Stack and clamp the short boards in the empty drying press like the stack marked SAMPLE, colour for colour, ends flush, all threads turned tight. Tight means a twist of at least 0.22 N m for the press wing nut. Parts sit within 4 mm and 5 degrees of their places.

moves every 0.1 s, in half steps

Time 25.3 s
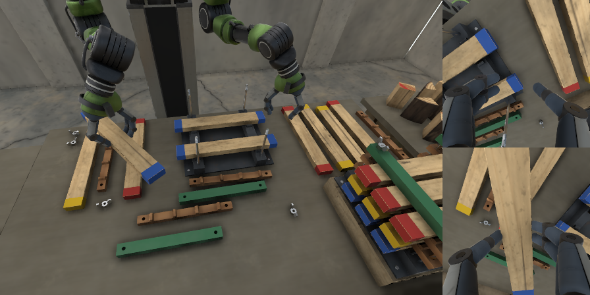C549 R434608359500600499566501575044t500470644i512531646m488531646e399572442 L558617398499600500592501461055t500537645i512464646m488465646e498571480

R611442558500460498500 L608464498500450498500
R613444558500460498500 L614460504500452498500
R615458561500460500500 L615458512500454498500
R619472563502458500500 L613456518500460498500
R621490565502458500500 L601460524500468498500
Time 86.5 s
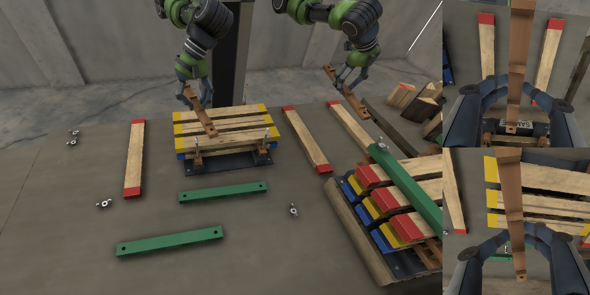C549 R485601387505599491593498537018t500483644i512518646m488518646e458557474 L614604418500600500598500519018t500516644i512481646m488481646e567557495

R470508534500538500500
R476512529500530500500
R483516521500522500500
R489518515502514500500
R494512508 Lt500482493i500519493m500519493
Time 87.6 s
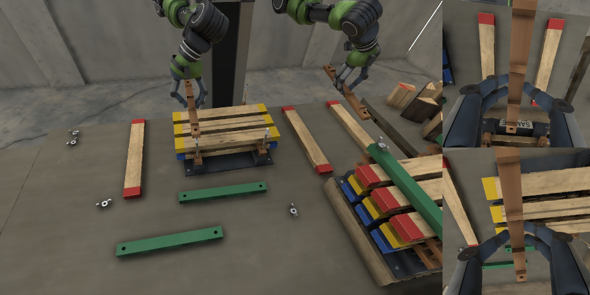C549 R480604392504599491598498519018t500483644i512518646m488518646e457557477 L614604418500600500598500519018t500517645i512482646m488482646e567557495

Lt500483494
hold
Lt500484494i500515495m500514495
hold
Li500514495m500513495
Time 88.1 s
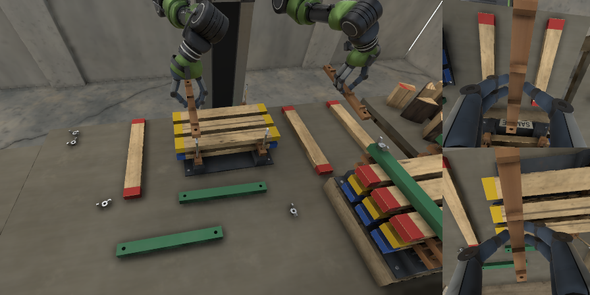C549 R480604392504599491598498519018t500483644i512518646m488518646e457557477 L614604418500600500598500519018t500518645i512482646m488482646e567557495

Lt500485494
Li500513495
Lm500512496
Lt500486495
hold
Rt500519492m500481492
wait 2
R498508502500500498500
R498518502500500496500
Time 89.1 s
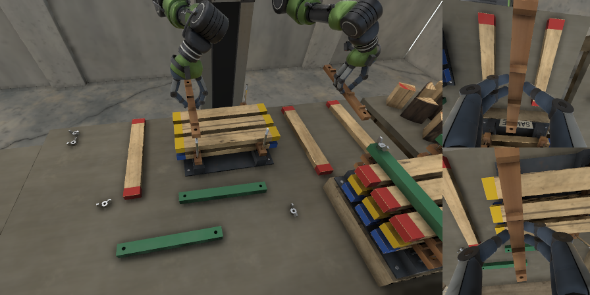C549 R480605392504599491598498519018t500483644i512518646m488518646e457557477 L614604418500600500598500519018t500518645i512482646m488482646e567557495

R498522502
R500518502
hold
R502504502
R502502502
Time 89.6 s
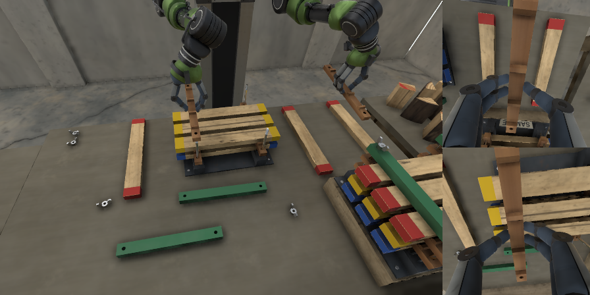C549 R480608392505599491598496519018t500483644i512518646m488518646e457557478 L614604418500600500598500519018t500518645i512482646m488482646e567557495

R500502502
R498502502
R494502502
R496502502
R498502502
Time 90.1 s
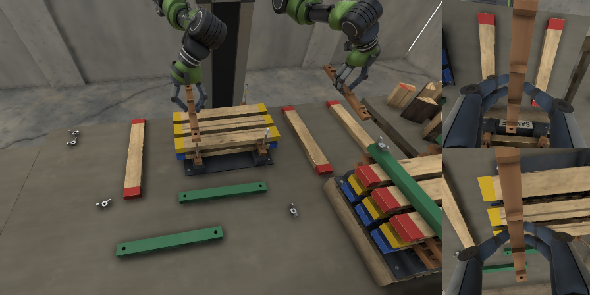C549 R480609392505599491598496519018t500483644i512518646m488518646e457557478 L614604418500600500598500519018t500518645i512482646m488482646e567557495

R500502502
R500502502
hold
hold
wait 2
R500512502i500480491
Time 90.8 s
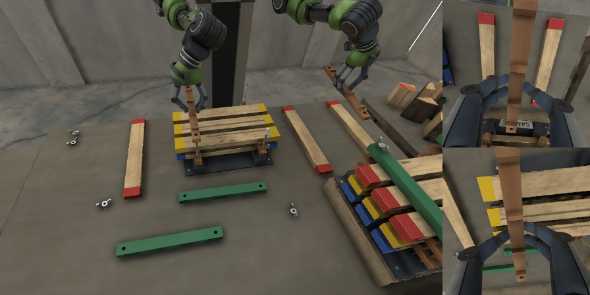C549 R480609392505599491598497519018t500483644i512518646m488518646e457557478 L614604418500600500598500519018t500518645i512482646m488482646e567557495

R500528502
R500550502
R498562500
R498566500
R498560502
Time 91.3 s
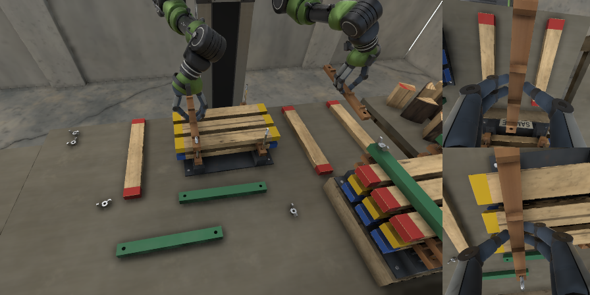C549 R480619392505599491598497519018t500483644i512518646m488518646e457557477 L614604418500600500598500519018t500518645i512482646m488482646e567557495

R498548502
R498534502t500515494i500485494m500486494
R498520502t500505498i500495498m500495498
Rt500499500i500501500m500501500
Rt500498500i500502500m500502500
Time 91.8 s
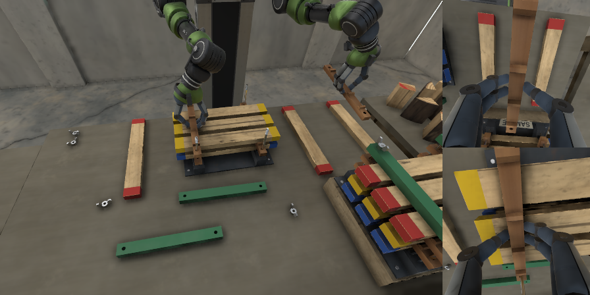C549 R480626392505599491598496519020t500481644i512519646m488519646e457557477 L614604418500600500598500519018t500518645i512482646m488482646e567557495

Rt500497500i500503500m500503500
Rt500497500
Rm500502500
Rt500498500i500502500m500502500
Rt500498501i500502500
Rt500497501m500502500
Ri500502500
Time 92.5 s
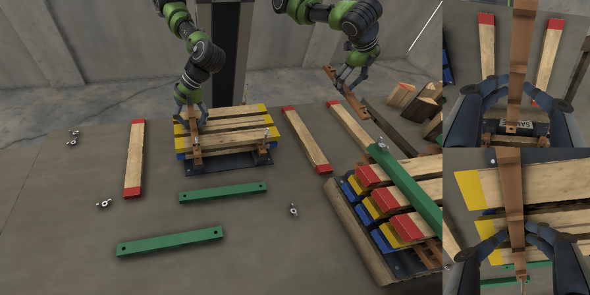C549 R480626392505599491598496519030t500476645i512523646m488524646e457557477 L614604418500600500598500519018t500518645i512482646m488482646e567557495

Rm500501501
Rt500498501
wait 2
R500486502 L484508507500504498500
R498470502 L467520512500510498500
R493452510504500502500 L445534521500516500500
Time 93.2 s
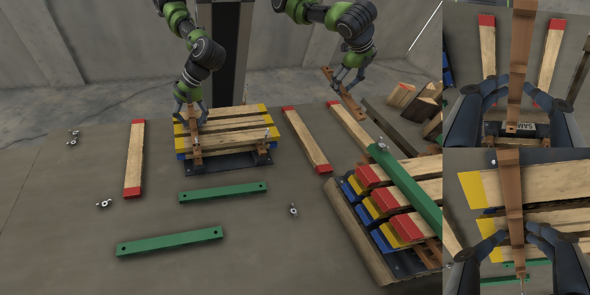C549 R480624392505599491598497519033t500474646i512524646m488524647e457557477 L611606418500600500599500516018t500518645i512482646m488482646e567557497

R485442519508500504500 L430542526500518500500
R478446529510500507500 L424544528500520500500
R476454533512500507500 L428542526500518500500
R478466531512500507500 L443534521500516500500
R483476525510500505500 L457526516500512502500
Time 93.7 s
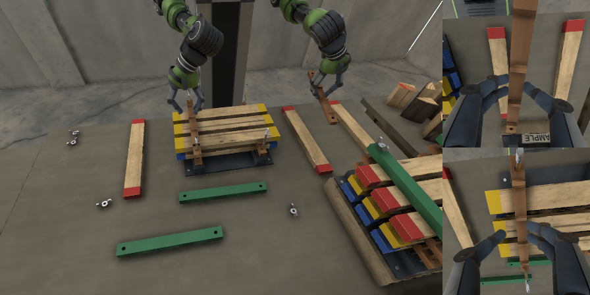C549 R476614397501600498598499519033t500474646i512524646m488524647e456557479 L598614423501600500600499504018t500518645i512482646m488482646e567556507

R489486515 L473516510
R494492508
hold
hold
hold
B501496500
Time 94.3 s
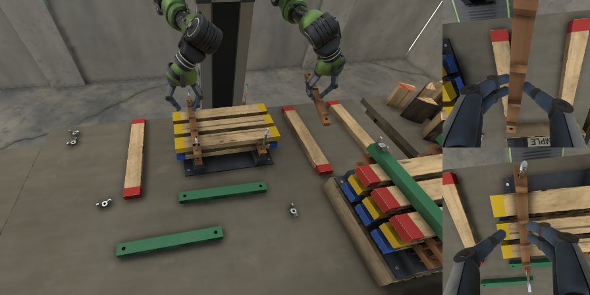C549 R475613399500600500598500519033t500474646i512524646m488524647e456556480 L595616424500600500600500502018t500518645i512482646m488482646e567555509

B505487500
L498498502 B511474500
B517461500
L488498493500500498500 B521451500
L490498493 B524445500
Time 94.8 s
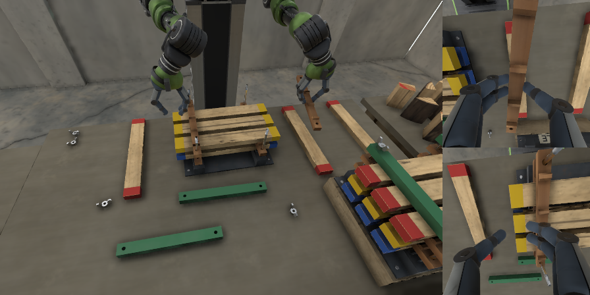C549 R462612390500600499598500519033t500474646i512525646m488524647e442556471 L582616416499600500600501502018t500518645i512482646m488482646e554555500

B524443500
B523445500
R506498504500500502500 B521451500
R506496508 B517461500
B512472500
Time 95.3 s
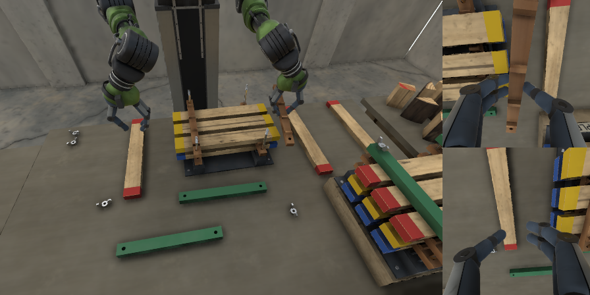C549 R436613373500600500598500519033t500474646i512525646m488524647e418556455 L556616398500600500600500502018t500518645i512482646m488482646e529555484

B506486500
hold
hold
hold
hold
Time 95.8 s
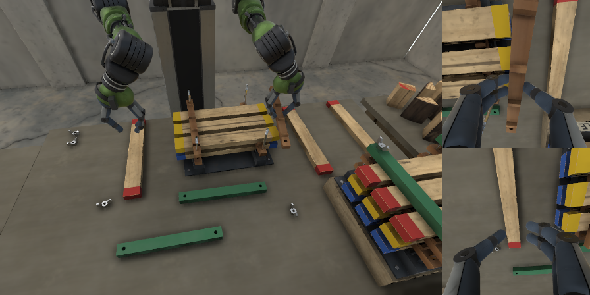C549 R435612372500600500598501519033t500474646i512525646m488524647e415556453 L555616397500600500600500502018t500518645i512482646m488482646e526555482

hold
hold
hold
hold
hold
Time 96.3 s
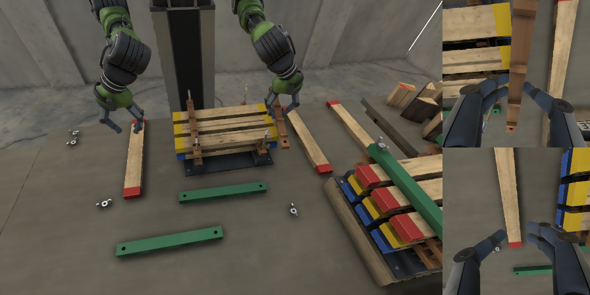C549 R433613371500600500598500519033t500474646i512525646m488524647e415556453 L554616396500600500600500502018t500518645i512482646m488482646e526555482

R502500504m500501500 L502496504
R498512508t500491500i500509501m500509500 L496486504498498500500
R491528512t500484500i500516501m500517500 L486470505498496500500
R485548519 L475448509496494500500
R483564523 L463432514494492500500
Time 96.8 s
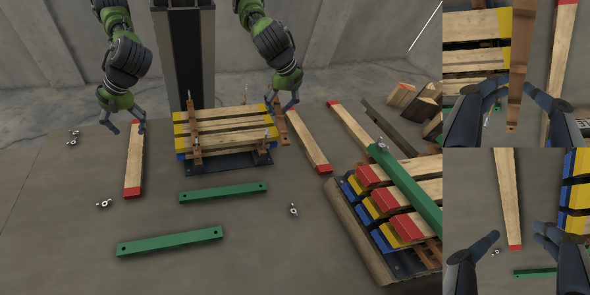C549 R433617372500600500598500519059t500461646i512537647m488537647e414556454 L553612397500600499600500503018t500518645i512482646m488482646e526555483

R480574527 L449428519492488500500
R480578529 L434436524490484501500
R483572525 L428464526490482501500m500511497
R487564521 L433492524490482501500
R491550516 L447512521492484500500
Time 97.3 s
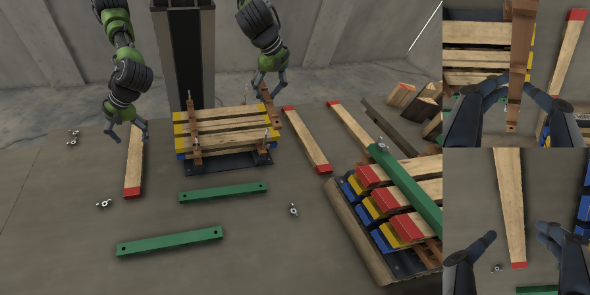C549 R429632377500600500598500519065t500458646i512540647m488541647e413556457 L540602401501600492599500514018t500518645i512482646m488482646e531553488

R493536510 L461518516494488500500m500511496
R496522504 L477514509t500487495i500512495
R498510502500502500500
R500504502 L496502502m500510496
L498500502
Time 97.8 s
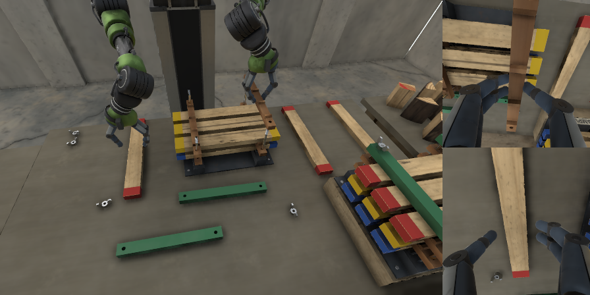C549 R429637378500600500598500518065t500458646i512540647m488541647e413556457 L535604403501599489598501519018t500518645i512482646m488482646e534553490

hold
Lt500486495i500513495m500512496
hold
Lt500485494
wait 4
R502500500
hold
hold
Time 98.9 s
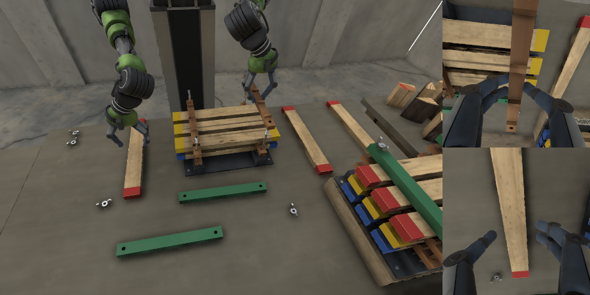C549 R429637378500600500598500518065t500458646i512540647m488541647e413556457 L535604403501599490598501519018t500518645i512482646m488482646e534553490

hold
L500510504498500502500
L498518504496500502500
L498522504
L498518502498500502500
L498510502
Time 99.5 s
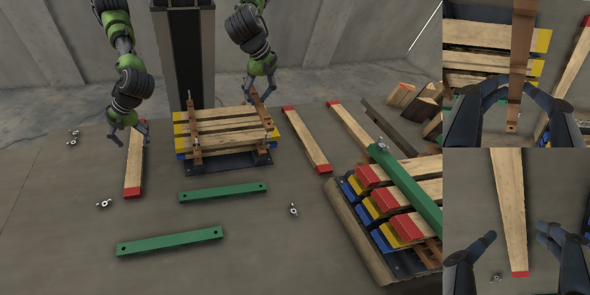C549 R429637378500600500598500518065t500458646i512540647m488541647e413556457 L535608403500599488598502519018t500518645i512482646m488482646e534553491

L496506500
hold
L498502502
L502502502
L504502504
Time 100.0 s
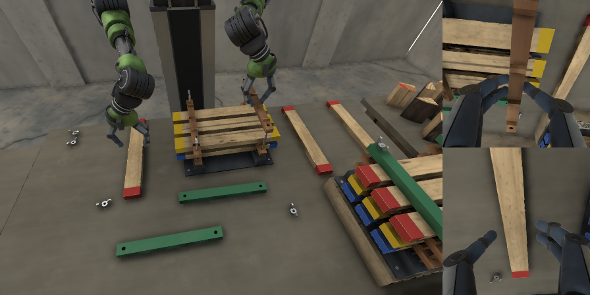C549 R429637378500600500598500518065t500458646i512540647m488541647e413556457 L535609403500599488598502519018t500518645i512482646m488482646e534553491

L502504504
L500504502
hold
L498502502
hold
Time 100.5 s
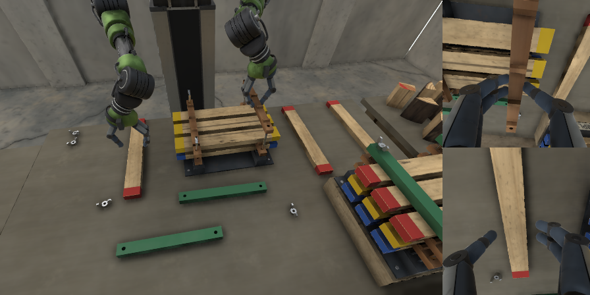C549 R429637378500600500598500518065t500458646i512540647m488541647e413556457 L535609403500599488598502519018t500518645i512482646m488482646e534553491

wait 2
L500494502
L500488502
L500482502
L500478502
L500482502
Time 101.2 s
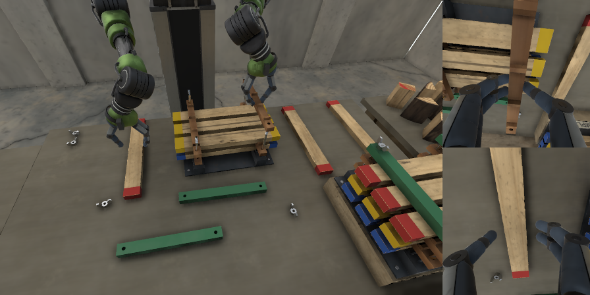C549 R429637378500600500598500518065t500458646i512540647m488541647e413556457 L535607403500599488598502519018t500518645i512482646m488482646e534553491

L500486502
L500492502
hold
hold
hold
L500504500
